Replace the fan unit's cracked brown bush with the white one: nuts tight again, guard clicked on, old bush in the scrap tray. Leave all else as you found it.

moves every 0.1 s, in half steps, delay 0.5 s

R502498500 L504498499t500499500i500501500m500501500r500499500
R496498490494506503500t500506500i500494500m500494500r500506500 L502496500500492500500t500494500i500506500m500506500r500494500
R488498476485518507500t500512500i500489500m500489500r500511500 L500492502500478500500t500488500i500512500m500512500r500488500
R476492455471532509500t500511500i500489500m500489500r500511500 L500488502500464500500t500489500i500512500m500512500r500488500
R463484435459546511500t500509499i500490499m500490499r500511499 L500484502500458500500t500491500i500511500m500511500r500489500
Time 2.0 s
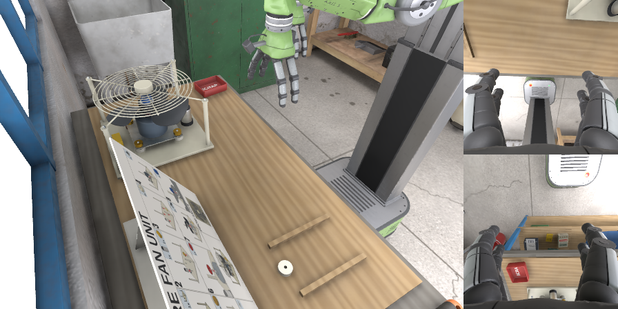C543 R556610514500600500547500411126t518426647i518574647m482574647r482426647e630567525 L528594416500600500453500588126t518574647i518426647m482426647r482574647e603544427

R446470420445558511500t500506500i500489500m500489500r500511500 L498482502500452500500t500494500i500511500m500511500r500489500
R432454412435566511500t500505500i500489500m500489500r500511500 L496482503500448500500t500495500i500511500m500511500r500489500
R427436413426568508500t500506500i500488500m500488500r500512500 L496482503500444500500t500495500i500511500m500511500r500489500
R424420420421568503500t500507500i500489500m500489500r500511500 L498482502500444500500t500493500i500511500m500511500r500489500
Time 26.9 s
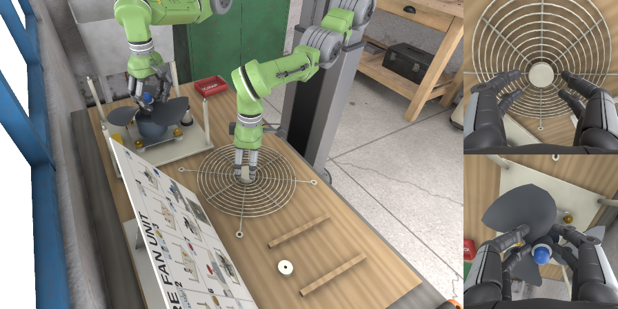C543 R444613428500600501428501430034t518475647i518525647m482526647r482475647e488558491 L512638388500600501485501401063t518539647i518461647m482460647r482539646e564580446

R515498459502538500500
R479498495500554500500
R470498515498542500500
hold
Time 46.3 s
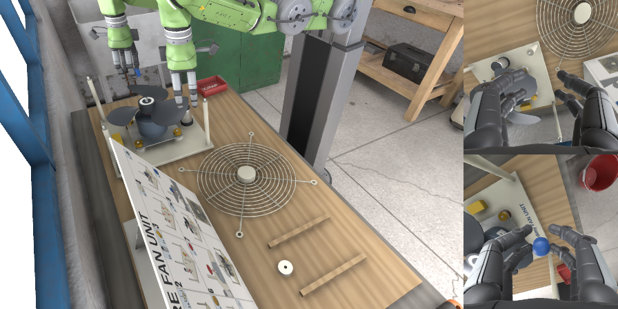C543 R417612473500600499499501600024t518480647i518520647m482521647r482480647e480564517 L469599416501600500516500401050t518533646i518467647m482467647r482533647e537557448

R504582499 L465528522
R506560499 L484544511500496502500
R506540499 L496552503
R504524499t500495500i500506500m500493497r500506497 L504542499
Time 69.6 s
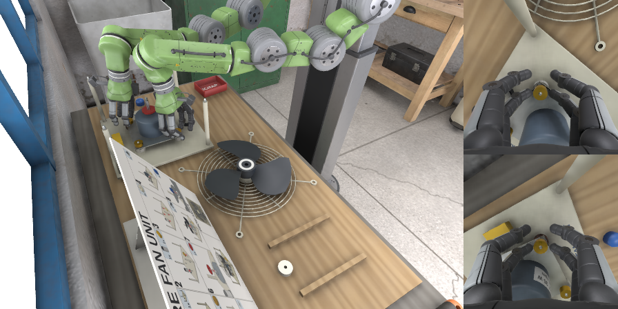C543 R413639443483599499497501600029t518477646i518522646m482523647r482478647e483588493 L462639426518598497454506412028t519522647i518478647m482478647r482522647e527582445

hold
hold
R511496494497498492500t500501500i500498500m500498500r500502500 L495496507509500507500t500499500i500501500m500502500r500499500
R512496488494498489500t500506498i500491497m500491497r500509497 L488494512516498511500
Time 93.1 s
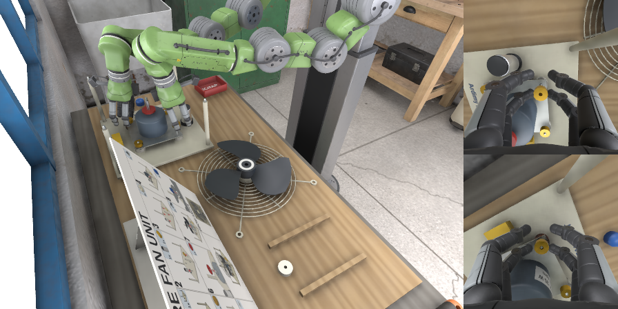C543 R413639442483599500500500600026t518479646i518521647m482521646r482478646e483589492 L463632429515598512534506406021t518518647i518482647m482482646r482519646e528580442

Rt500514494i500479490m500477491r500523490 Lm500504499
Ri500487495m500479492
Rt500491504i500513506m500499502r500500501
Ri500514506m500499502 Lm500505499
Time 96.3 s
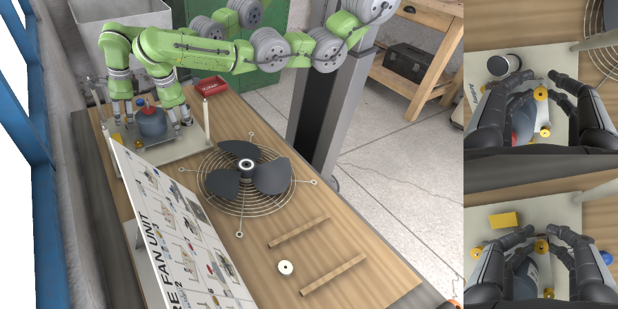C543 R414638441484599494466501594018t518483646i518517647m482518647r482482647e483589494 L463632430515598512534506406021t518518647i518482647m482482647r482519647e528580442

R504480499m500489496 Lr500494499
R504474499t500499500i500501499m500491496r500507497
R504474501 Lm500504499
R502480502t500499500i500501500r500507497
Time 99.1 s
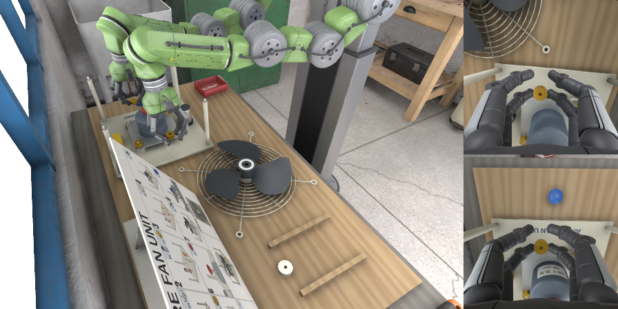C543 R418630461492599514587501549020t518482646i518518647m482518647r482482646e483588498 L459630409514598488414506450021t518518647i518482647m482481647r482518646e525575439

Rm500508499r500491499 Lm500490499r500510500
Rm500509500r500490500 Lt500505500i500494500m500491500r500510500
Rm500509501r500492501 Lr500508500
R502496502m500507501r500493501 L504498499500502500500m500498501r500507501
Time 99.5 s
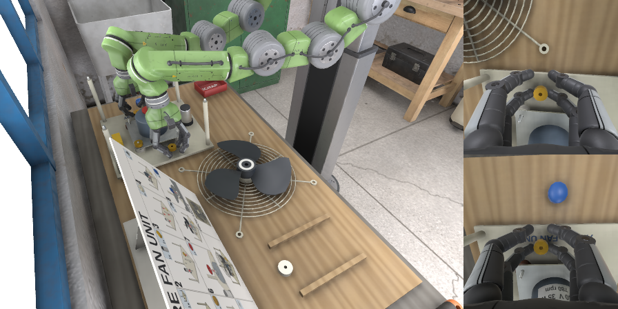C543 R418643461492599515589500545020t518482646i518518647m482518646r482482646e484595498 L459643409514598488412507454021t518519647i518481647m482482647r482519646e524581438

R502480502m500506501 L504482499
R504452499m500505501r500496501 L504460501
R511436494498506500500t500504500i500496500m500498501r500503501 L504444497500504502500t500496500i500504500m500504500r500497501
R526438486498516498500 L504446489500512502500r500496500
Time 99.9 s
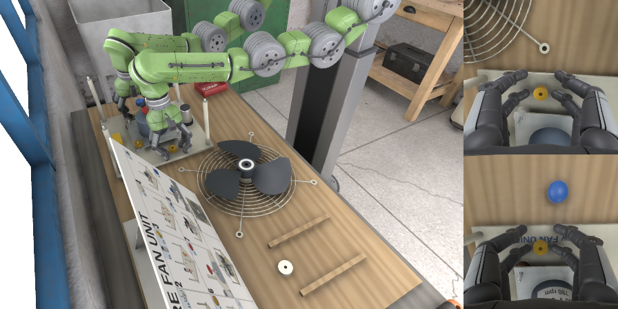C543 R418644462492599515589501545041t518471646i518528647m482525645r482474645e484595498 L459643409514598488412507454041t518529647i518471647m482473646r482527645e524582438

R544446474498528498500m500496500e505480481 L506450477502526502500r500495500
R560450459498540498500m500495500r500504500 L504452463504540501500r500495500
R571454452495550497500t500504499i500494498m500494499r500506498 L502450453505550503500
R577452449497554496500t500500501i500500499m500499500r500502500 L504446449503554506500
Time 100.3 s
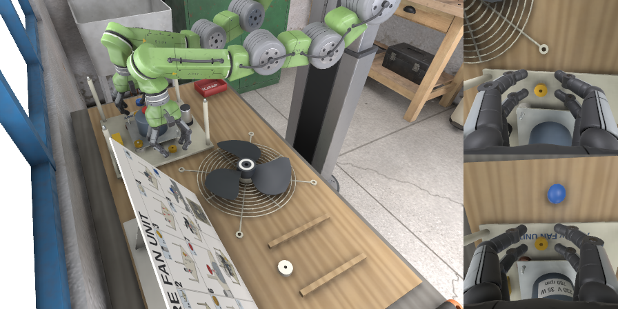C543 R418638461492599515590501545042t518471646i518529647m482532646r482468646e484594498 L458638409513598488411506455041t518529647i518471647m482471647r482532646e525580439

R573454453499550496500t500499500i500501500m500499500e514460486 L505450455503550504500e506484475
R560460461499540496500r500499501 L504460463501542504500
R541474477499526496500t500499500 L502474477500528502500
R519488491499512496500 L503488491500514500500
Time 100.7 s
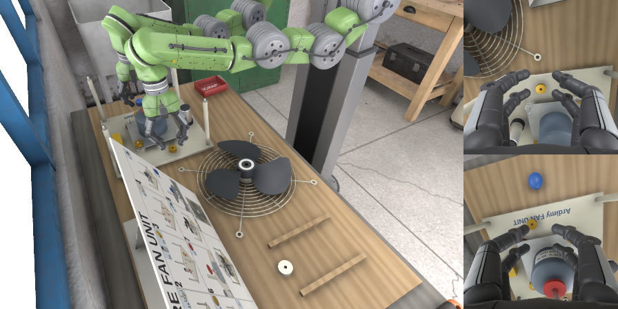C543 R426628456495599514596501527034t518475646i518525647m482528646r482473647e486589495 L459629404510599487404506471034t518525647i518475647m482475646r482528647e526575436

hold
hold
R503498504
L504498501
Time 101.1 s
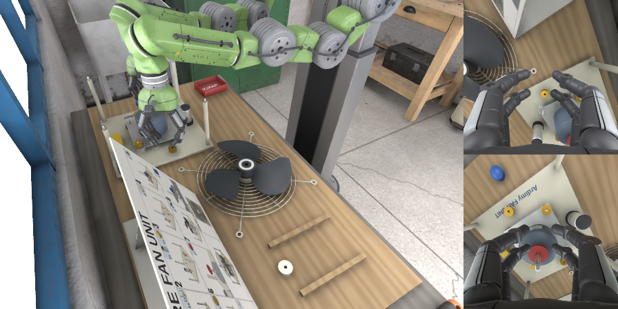C543 R441619445502599513600499490034t518475646i518525646m482525646r482475647e491578492 L459619393502599487400503509034t518525647i518475647m482475646r482525647e528571432

hold
B500501496
B500501482
B501502463
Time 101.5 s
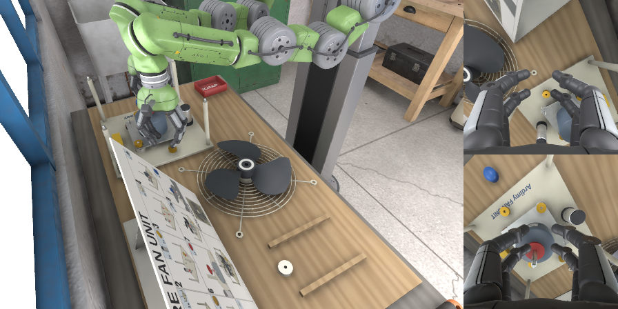C543 R442618445504599512599498487034t518475647i518525646m482525646r482475647e492575491 L458618393502599487401503513034t518525647i518475647m482475646r482525647e528569431

B502502447
B502503439
B501503439
B501503446
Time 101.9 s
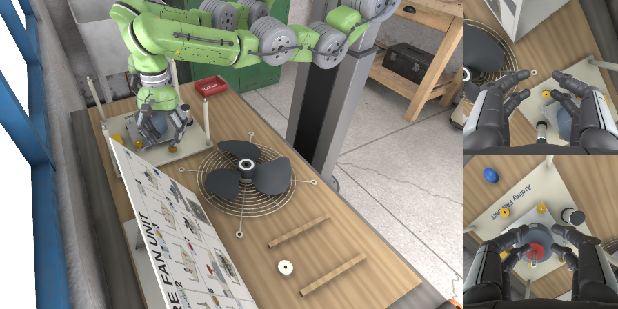C543 R442618445504599512599498487034t518475647i518525646m482525646r482475647e492575491 L458618393502599487401503513034t518525647i518475647m482475646r482525647e528570431

B501502460
B500501479
hold
hold
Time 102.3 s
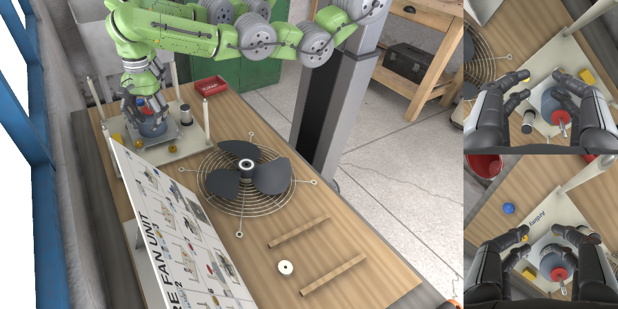C543 R435618464506599512596498474034t518475647i518525646m482525646r482475647e490575503 L443618410500599487403503526034t518525647i518475647m482475646r482525647e517570438

hold
hold
hold
hold
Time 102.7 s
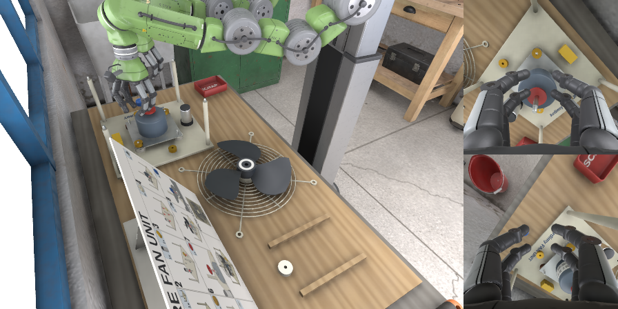C543 R430618481507599511593497462034t518475647i518525646m482525646r482475647e490575513 L432618427498599487407504537034t518525647i518475647m482475646r482525647e509570446

R504504501e496506499 L504504501e496504499
R504510501e496512499 L504510501e496510499
hold
L502500500
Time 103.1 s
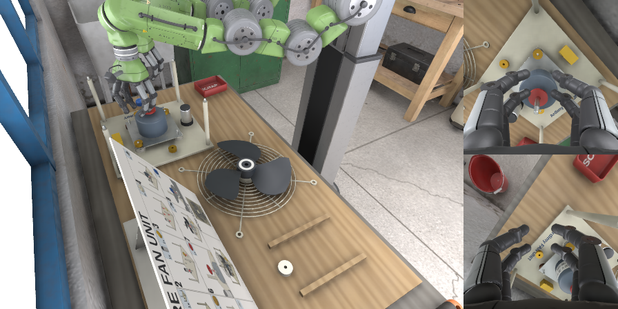C543 R430618481507599511593498462034t518475647i518525646m482525646r482475647e490575513 L433618427498599487407503537034t518525647i518475647m482475646r482525647e510570446

hold
hold
R517506483500514498500 L500506488500516502500
R534512462500530498500 L496514474500532502500
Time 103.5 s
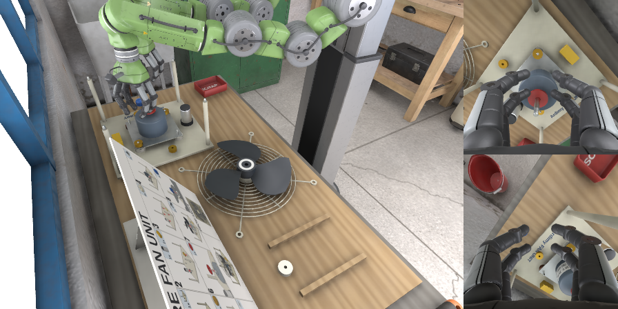C543 R430620481507599511593498462034t518475647i518525646m482525646r482475647e490577513 L433620427498599487407503537034t518525647i518475647m482475646r482525647e510571446

R549518443500544498500 L491520461501546504500
R558520434499552496500 L488522453499556506500
R559522431501554494500 L488524453497556507500
R555520438501550494500 L491522459497548505500
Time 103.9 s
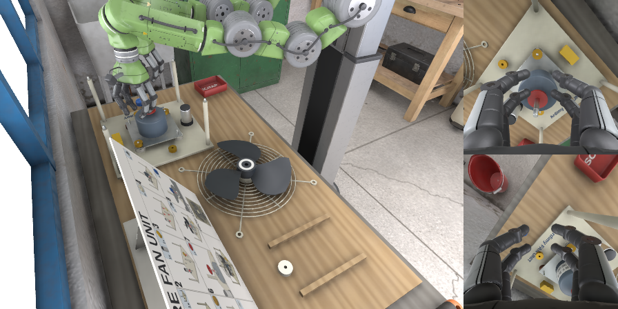C543 R431620481507599511592498461034t518475647i518525646m482525646r482475647e490577513 L433620427498599487408503538034t518525647i518475647m482475646r482525647e510571446

R541518455501538496500 L493518473497536505500
R530518471501526496500e504512485 L495518485499522504500
R516526487500514498500e501512494 L501526494498510502500
R506534499e502516502 L502530500
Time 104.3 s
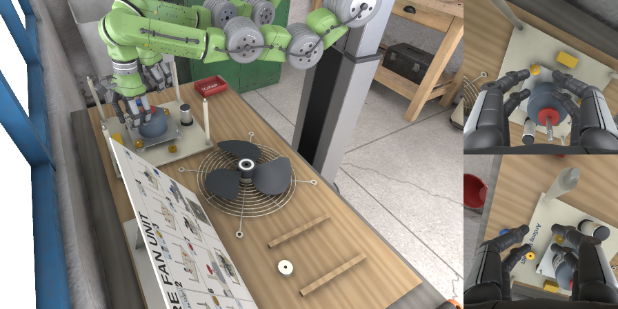C543 R439623470512599508578496438034t518475647i518525646m482525646r482475647e493579509 L430624419492599488423501564034t518525647i518475647m482475646r482525647e510573442

R503526504e498514502 L502522502e498510500
Re496504501
hold
hold
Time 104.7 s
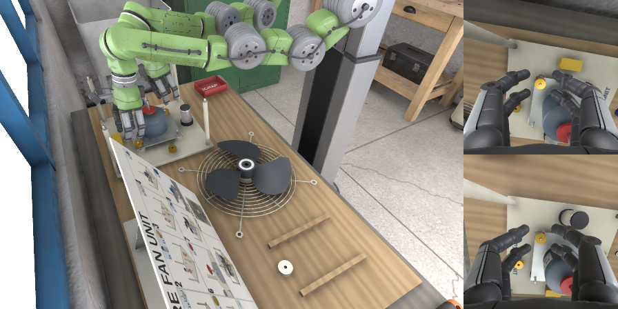C543 R448628459518598505556495417034t518475647i518525646m482525646r482475647e496582505 L428629412486599490444501583034t518525647i518475647m482475646r482525647e511576438

hold
hold
R501498504 L503498504
R499498504 L501498506
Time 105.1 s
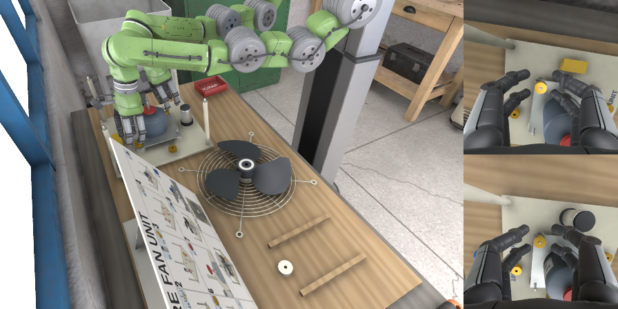C543 R448633459518598505555494417034t518475647i518525646m482525646r482475647e496584505 L428633412486598489444501583034t518525647i518475647m482475646r482525647e512578438

hold
hold
hold
R503512504t500501500i500499500m500499500r500502500 L504512501502500500500t500498500i500502500m500502500r500498500
R505524503t500505498i500493498m500493498r500508498 L504526499t500494498i500508498m500508498r500491498
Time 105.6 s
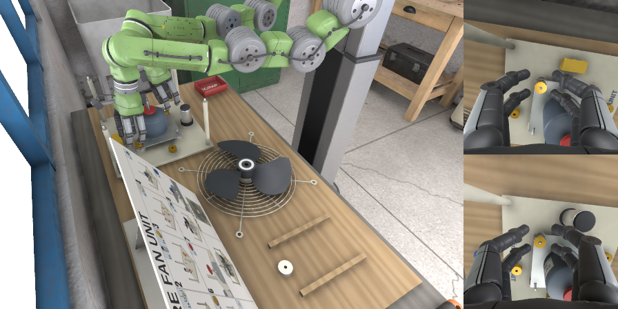C543 R448633459517598505555494417034t518475647i518525646m482525646r482475647e496584505 L428633412486598489444501583034t518525647i518475647m482475646r482525647e512578438

R504528501t500502500i500498500m500499500r500502500 L504528499t500498500i500502500m500502500r500498500
R504520499t500503499i500495499m500496499r500505499e497508496 L504520499t500493498i500510497m500509497r500490497
R502512502t500509498i500488497m500488497r500512496 L504512501t500500501i500500501m500500501r500500501
Rt500503501i500497501m500497501r500504501 Lt500497501i500503501m500503501r500497501
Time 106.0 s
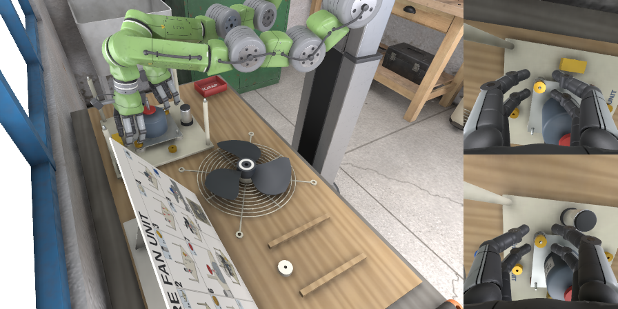C543 R448633459517598505555494417034t518475647i518525646m482525646r482475647e496584505 L427633413486598490444501583034t518525647i518475647m482475646r482525647e511578438

R503502504t500502501i500499501m500502501r500497501 L502502502t500498501i500502501m500497501r500503501
Rt500501501i500500502m500504501 Lt500496500
Rt500501500i500499500m500498500r500503499 L502500500t500496499i500505498m500506498r500493498
R500498502500492500500t500508497i500487496m500486496r500516495 L504500501500492500500t500489496i500515494m500519494r500481494
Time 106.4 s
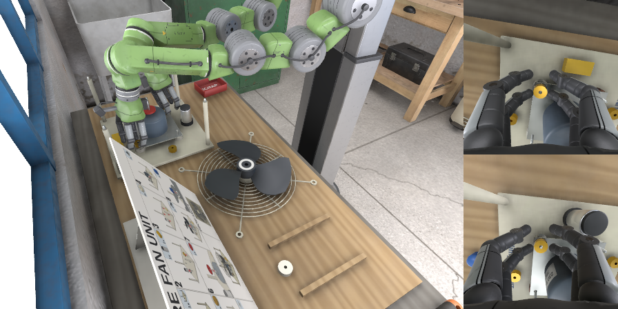C543 R448638459518598505555494417026t518478646i518520646m482521645r482480646e496587505 L428638412486599490444500583021t518519645i518482645m482481645r482519645e512580438

R497498507500450500500t500515493i500478489m500474490r500526489 L508498499500452500500t500483492i500524488m500528488r500471488
R493496509500406500500t500517492i500475487m500471487r500529487 L511498494500408500500t500484492i500523488m500529487r500470486
R489496508500384500500i500484491r500528487 L515498493500384500500t500491495i500514492m500528487r500472486
R489496506500378500500t500506498i500491496m500476490r500524490 L518496497500378500500t500495497i500509496m500524490r500476490
